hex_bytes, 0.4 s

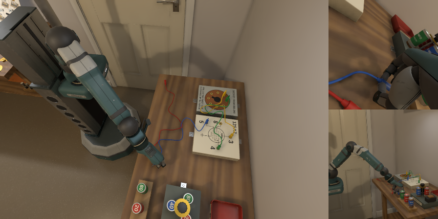R -74 750 182, -3 100 -8, 74 -4 -67, 0, tips 18 36 105, 19 55 108, 7 44 66. Base. Camera 1556, -5 85 52, 100 5 0

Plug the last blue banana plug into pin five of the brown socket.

A1389354272C97C90DFFF80080080080080080080080D7ED800800800
